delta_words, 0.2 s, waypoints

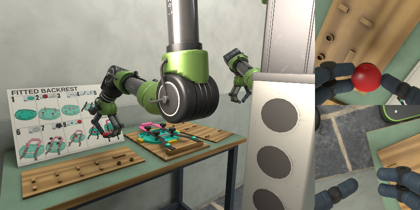R 428 188 1021, 0 100 0, -90 0 -44, 23, tips 0 -20 129, 12 20 131, -12 20 131. L -194 265 736, 0 100 -1, -87 0 49, 31, tips 0 24 129, 12 -24 130, -12 -23 130. Base. Camera 355, 0 19 98, 100 0 0

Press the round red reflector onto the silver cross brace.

R right 0 close 1t500500500i500499500m500499500 L right 61 up 7 away 46 tipaway 0 close 15t500494497i500505498m500505498
